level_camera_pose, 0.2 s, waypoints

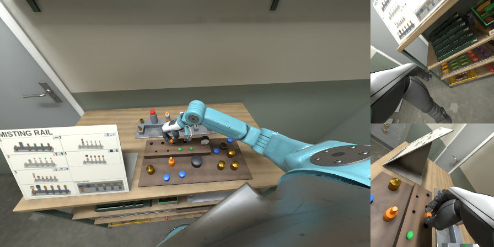R -66 487 366, 0 100 0, -94 0 34, 7, tips 15 35 124, 25 57 125, 6 57 125. L -399 685 -189, 0 100 0, 50 0 -87, 96, tips 15 12 123, 21 -106 124, 4 -106 125. Base. Head -30 46. Camera 1438, 0 71 70, 100 0 0
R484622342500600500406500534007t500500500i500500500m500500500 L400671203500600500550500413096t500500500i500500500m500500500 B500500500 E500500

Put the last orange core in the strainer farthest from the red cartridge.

R493617351500600500406500534000t501511496i498493497m500496498
